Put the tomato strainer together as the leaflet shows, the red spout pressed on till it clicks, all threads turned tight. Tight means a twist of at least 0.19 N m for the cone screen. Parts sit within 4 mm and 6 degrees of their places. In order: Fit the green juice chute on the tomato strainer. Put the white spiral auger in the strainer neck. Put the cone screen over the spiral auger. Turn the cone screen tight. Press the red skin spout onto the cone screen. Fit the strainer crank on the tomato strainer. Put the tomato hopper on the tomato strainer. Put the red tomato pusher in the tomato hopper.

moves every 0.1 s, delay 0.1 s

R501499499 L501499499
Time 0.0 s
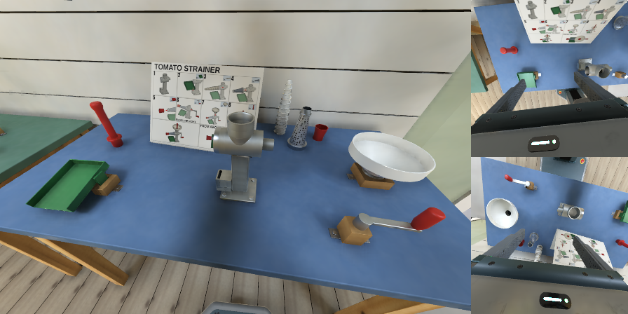C540 R530495341500600500400500509128e571462275 L437496354500600500600500491128e406465283

R501498499 L501498499
R501495499e499497502 L501495499e501497503
R501491499e500492502 L500490498e501492502
R501485498e500486502 L500485498e500486502
R501480498e500482502 L500480498e500481502
R500475498e499478502 L501475499e501477503
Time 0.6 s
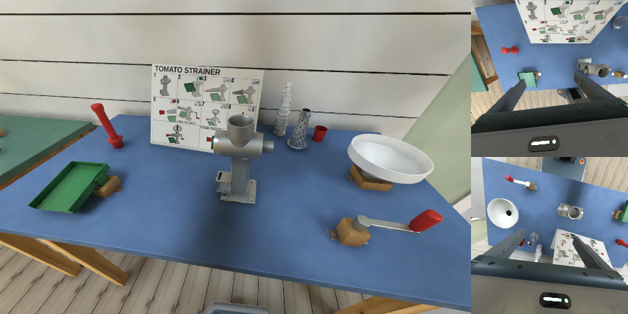C540 R530495341500600500400500509128e571462275 L436496354500600500600500491128e406465283

R500471499e498475503 L501471499e503475503
R500467499e496475504 L501467499e505473504
R501467499e497475504 L501467499e504473504
R501470499e498474503 L501469499e503473503
R501471498e499474503 L501470498e502473503
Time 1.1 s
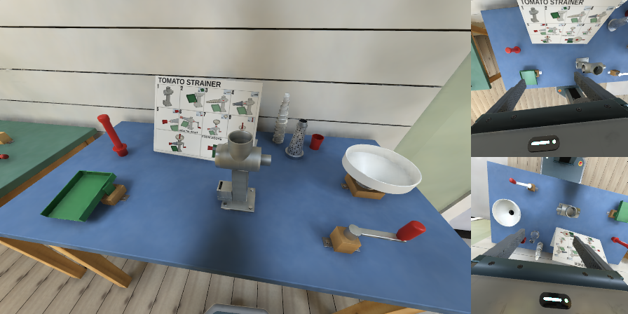C540 R530493341500600500400500509128e570462275 L436494354500600500600500491128e407465284

R501473498e500474502 L501472498e501474502
R501473498e499474502 L501472498e501474502
R501472499e499474502 L501472499e501474503
R501473499e499474502 L501473499e501474502
R501472499e499474503 L501472499e501474503
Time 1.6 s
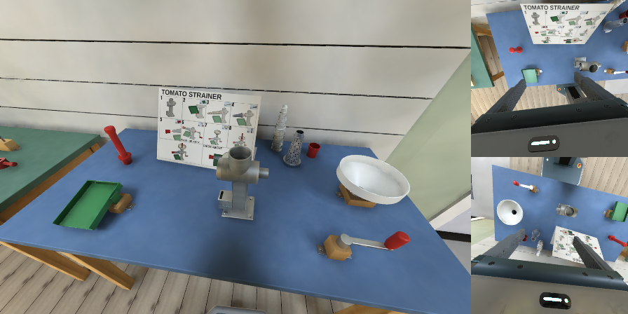C540 R530493341500600500400500509128e570462275 L437494354500600500600500491128e407465284

R501473499e500474502 L501473498e501474502
R501471498e499474503 L500471498e501474503
R501472498e500474503 L500472498e501474502
R500471498e499474503 L500471499e502474503
R501473499e499474503 L501472499e501474503
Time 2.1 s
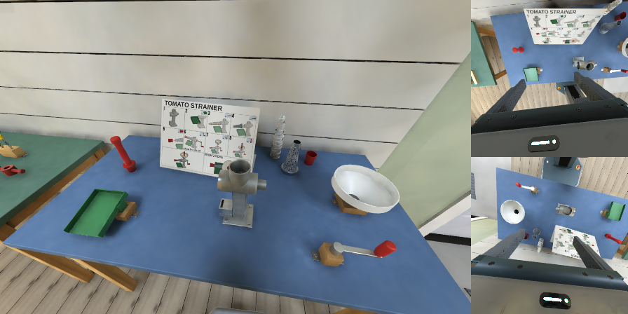C540 R530493341500600500400500509128e570462275 L436494354500600500600500491128e407465284

R501472499e499474503 L501472499e502474503
R501474499e500474502 L501473498e501474502
R501473498e499474502 L501473498e501474502
R501472498e499474502 L501472498e502474503
R501472498e499474503 L501472498e502474503
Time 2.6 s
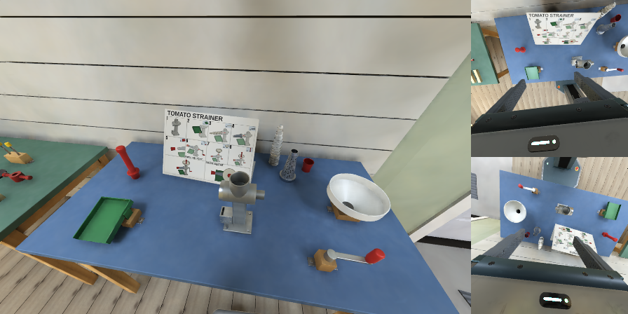C540 R530493341500600500400500509128e570462275 L436494354500600500600500491128e407465283

R500473498e499475503 L501472499e501474503
R500473499e499475503 L501472499e501474503
R501472499e499474503 L501472499e501474503
R501471499e499474503 L501472498e501473503
R501472498e500474502 L501472498e501473502
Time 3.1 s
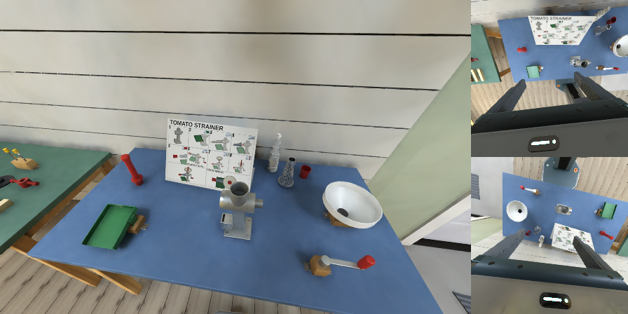C540 R530493341500600500400500509128e570462275 L437494354500600500600500491128e407465284

R501472498e500474502 L501472498e501473502
R501474498e500474502 L501473498e501474502
R501476498e501474502 L501476498e499474502
R501481498e502477501 L501481499e498477501
R501486499e502483502 L500486499e499483502
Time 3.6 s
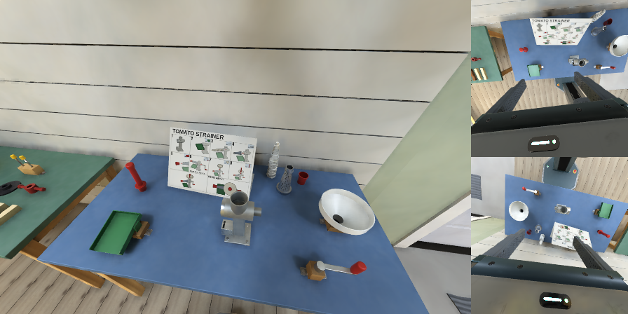C540 R530493341500600500400500509128e570462275 L437495354500600500600500491128e407465283

R501492499 L500491499
hold
hold
hold
hold
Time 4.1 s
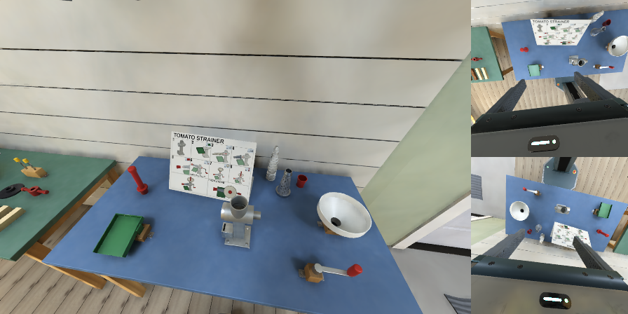C540 R530495341500600500400500509128e571462275 L436496354500600500600500491128e406465283

hold
B496496499
B487487495
B476477491
B467468489
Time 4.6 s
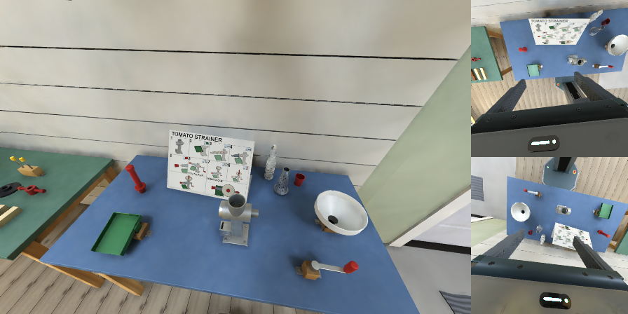C541 R530495341501600499400501509128e572462274 L437497354501600499600499491128e407465282

B462463487
B461462486
B464466487
B472473490
B482483493
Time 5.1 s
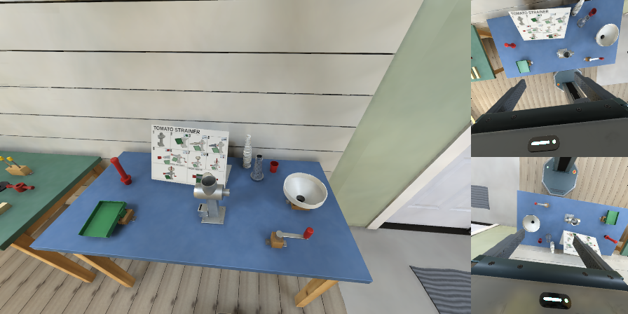C540 R530494341500600500400500509128e568462278 L436495354500600500600500491128e403465286

hold
hold
hold
hold
hold
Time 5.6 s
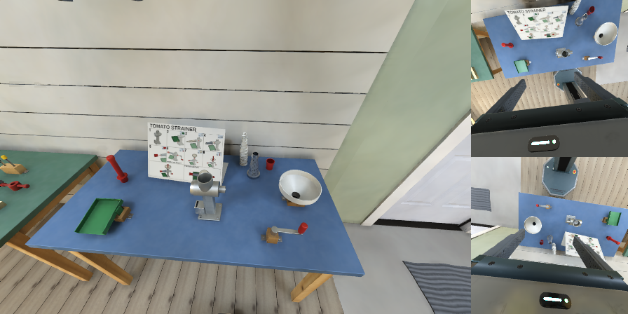C540 R530495342501600499400501509128e571462274 L436496354500600499600500491128e407465283

hold
L503498496
R500500500
hold
hold
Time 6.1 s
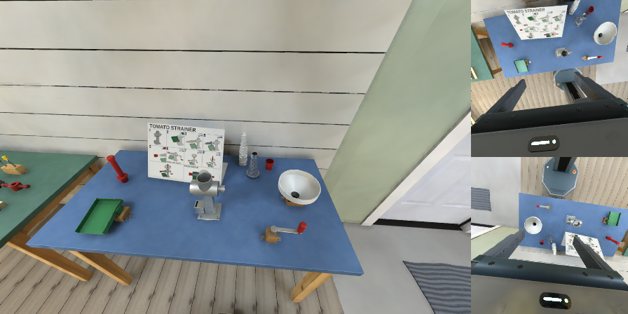C540 R530495341500600500400500509128e571462275 L436496354500600500600500491128e406465283

hold
hold
hold
L501512509506500499500e485508505
L499528519510500498500e467517506
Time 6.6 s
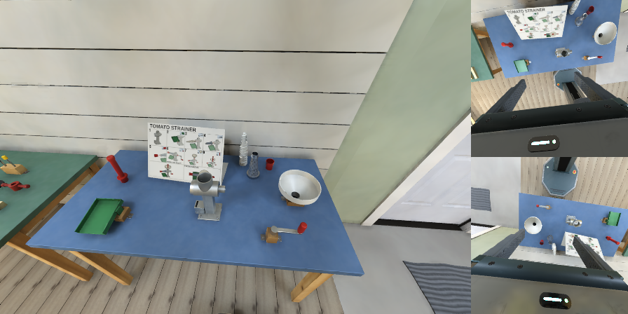C540 R530495341500600500400500509128e571462275 L436496354500600500600500491128e406465283

L491549517511500498500e443531509
L483562506508500498500e428545511
L477570495506500498500e423554511
L474573490505500498500e428559509
L474574489505499498500e436559504
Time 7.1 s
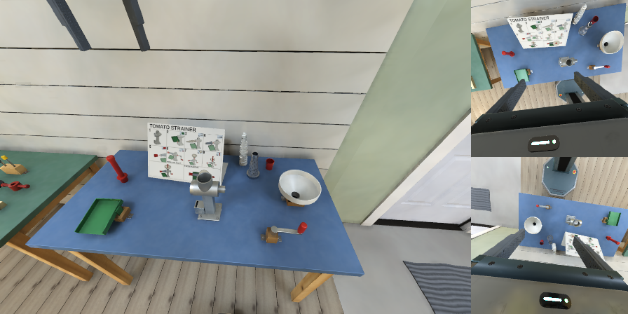C540 R530495341500600500400500509128e571462275 L431519358502599512600499491128e384478286

L475574489504499498500e445554498
L476574490504500499500
L476574490503500499500e455556495
L476575490503500499500
L475575490503500499500
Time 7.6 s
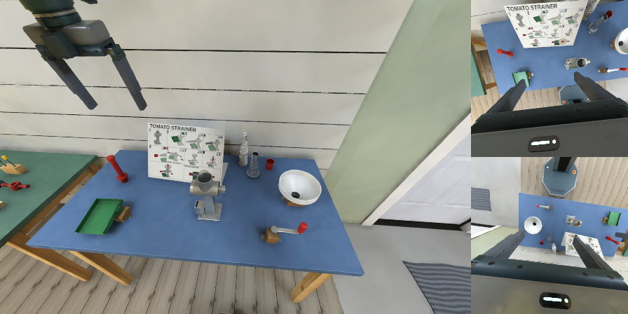C540 R530495341500600500400500509128e571462275 L420551355503598518600498492128e360501285

L474575490504500499500
L474574489504500499500e468552481
L475574489504500499500e471553480
L476574489504500499500e473557479
L475575489504500499500
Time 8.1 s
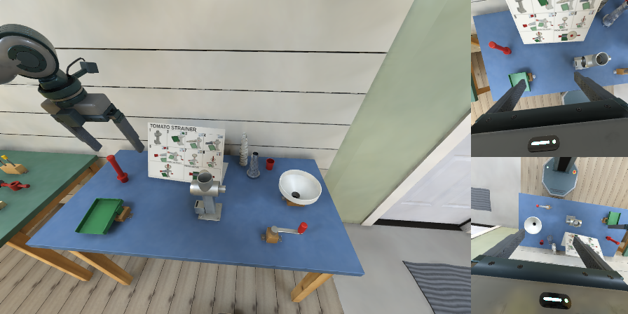C540 R530495341500600500400500509128e571462275 L409583351505597523600497492128e345524279

L474575490504500499500
L472573489504500499500
L470571488504500499500
L466567487504500500500
L462563486504500500500
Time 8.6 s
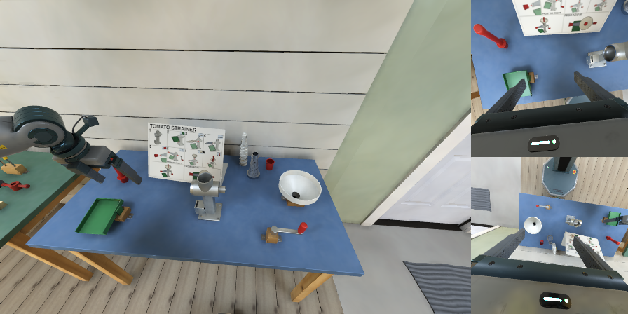C540 R530495341500600500400500509128e572462275 L397615347507596529600496491128e336548267

L456559484504500500500
L450554483504499499500
L444550481504499499500
L440546480504499500500
L437542479504500500500
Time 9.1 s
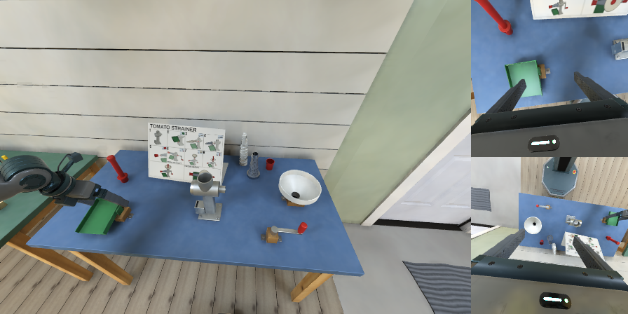C540 R530495341500600500400500509128e572462275 L377639341508594533599495491128e332563246

L439539480503500500500e501508458
L450531483503499500500e501497473
L464522487e500491485
L479512493e500493494
Le500497499
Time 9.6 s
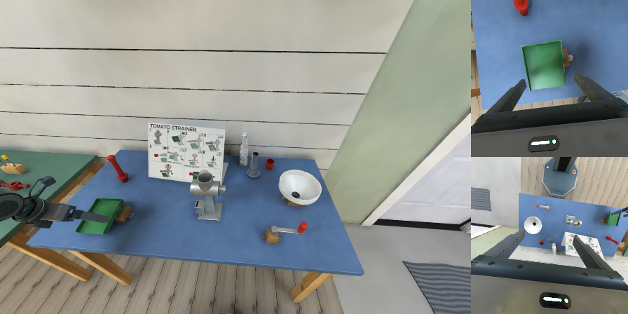C540 R530495341500600500400500509128e572462276 L355653335509592537599494491128e332567230

L497500498
hold
hold
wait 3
L502497499
L503497499
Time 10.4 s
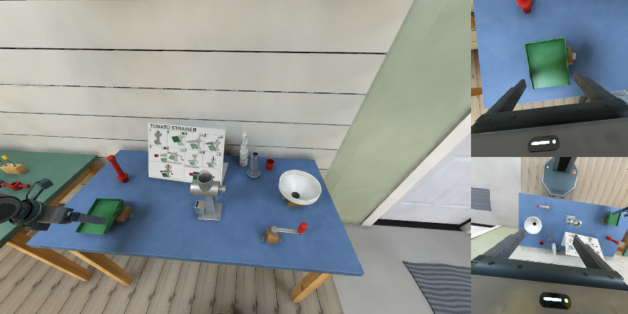C540 R530495341500600500400500509128e572462275 L353654334508592537600495492128e332566229

hold
hold
hold
L500510504500501500500e498491514
L500521510e498489527
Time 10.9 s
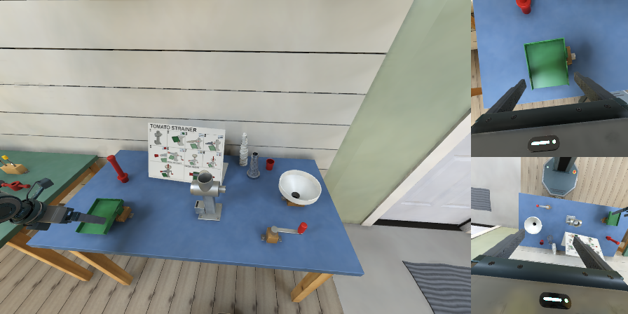C540 R530495341500600500400500509128e572462275 L354654334508592537600495492128e332566229

L501528513e497486534
L502528513499500500500
L503525509
L503520507500500500500
L502514504
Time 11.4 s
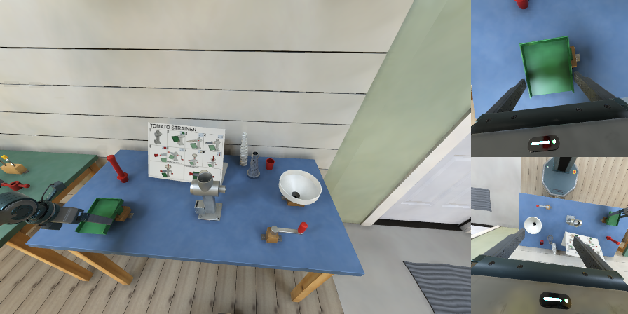C540 R530495341500600500400500509128e572462275 L354664339509593536599494491128e332562241

L502508503
hold
L501501501
hold
L500499499500500500477
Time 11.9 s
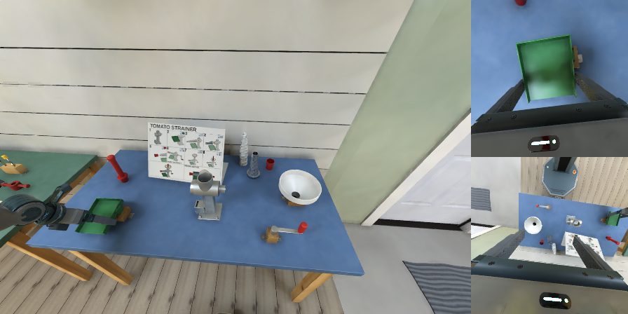C540 R530494341500600500400500509128e572462275 L355668341509593537599494491128e332561245

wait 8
L500498498
hold
hold
L500486498
L499474498
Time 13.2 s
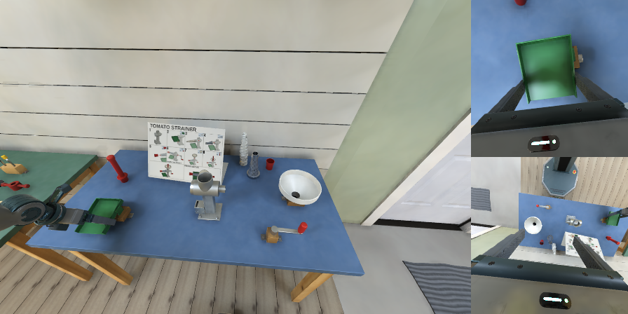C540 R530494341500600500400500509128e571462275 L354668341509593537599494491121e332561245

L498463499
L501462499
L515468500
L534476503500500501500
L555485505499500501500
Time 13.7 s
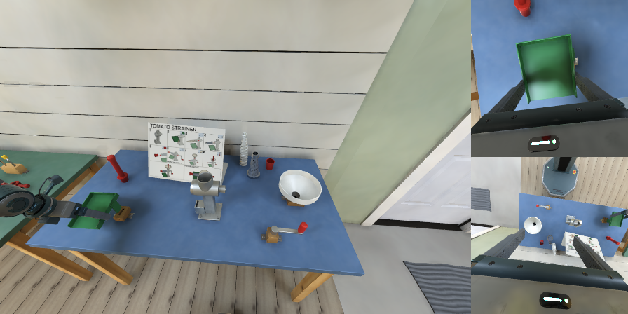C540 R530494341500600500400500509128e572462275 L355656341509593537599494491121e332561239

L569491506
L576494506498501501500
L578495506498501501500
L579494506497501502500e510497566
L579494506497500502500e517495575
